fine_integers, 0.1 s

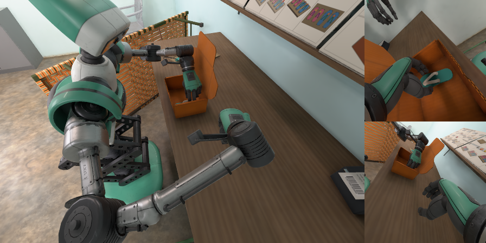R 489 -319 959, 7 25 -97, 27 93 26, 38, tips 15 20 124, 21 73 125, 3 74 125, -12 74 122, -28 76 109. L 452 -5 839, -1 0 -100, -9 100 0, 41, tips 15 -18 125, 23 -75 126, 6 -75 126, -10 -40 65, -22 -39 59. Base. Camera 317 -602 1369, 10 65 -75, 98 -20 -4
48897,-31865,95927,4355,30478,3966,3800,1457,2039,12403,2073,7324,12523,346,7353,12538,-1204,7358,12202,-2791,7610,10920,45211,-531,83908,1440,-31289,58,4150,1528,-1840,12468,2339,-7508,12573,632,-7472,12551,-983,-3998,6494,-2159,-3911,5933,0,0,0

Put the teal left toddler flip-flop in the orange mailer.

48892,-31867,95943,4355,30475,3965,3801,1466,2032,12404,2071,7327,12521,348,7368,12543,-1202,7361,12199,-2784,7626,10919,45071,244,88296,587,-31429,62,4151,1534,-1850,12470,2334,-7503,12575,651,-7416,12557,-983,-4001,6599,-2119,-3919,5896,20,3,0
